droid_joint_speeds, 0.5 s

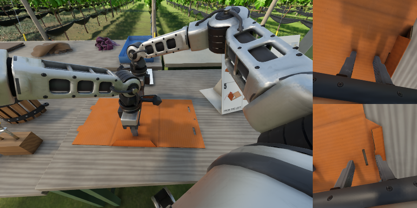R joints 105 35 -121 78 -69 72 -19, 515 -221 33, -5 4 -100, 82 -57 -6, 47. L joints 105 -13 -117 79 -67 64 -41, 373 -122 15, 0 0 -100, -82 57 0, 38. Torso joints 302. Base. Head -33 44. Camera 107 -44 399, 61 -39 -69, -54 -84 0

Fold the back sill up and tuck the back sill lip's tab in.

[-0.17, -0.11, 0.06, -0.47, 0.10, 0.10, -0.33, 0.64, 0.00, 0.00, 0.00, 0.00, 0.00, 0.00, 0.00, 0.63, 0.000, 0.000, 0.000, 0.000, 0.00, 0.00]
